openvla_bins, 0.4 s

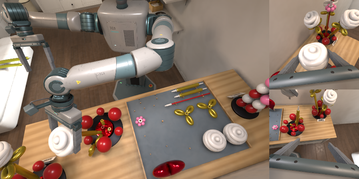R -502 -112 674, 6 87 48, -100 5 4, 128. L -270 203 493, -18 88 44, -87 -34 34, 112. Base. Camera 882, -6 -52 -85

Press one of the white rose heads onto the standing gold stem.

128 128 128 128 128 128 255 82 129 148 142 149 167 221 128 128 128
